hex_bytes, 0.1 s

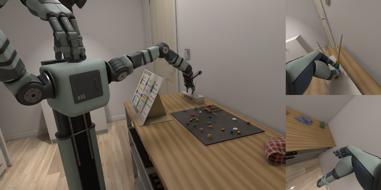R -148 16 373, 0 100 0, 70 0 -71, 81, tips 13 -10 103, 18 89 104, 3 90 105, -11 90 102. L 347 396 1382, 48 86 17, 31 1 -95, 1, tips 13 -30 104, 14 -48 106, 6 -38 53, -8 -36 47. Base. Camera 482, -3 28 96, 100 9 0

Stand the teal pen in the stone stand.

8008008008008008000008008008008008008008008008008008008007F07F6803806829802FFF800800800800800800800800800800800800800800800
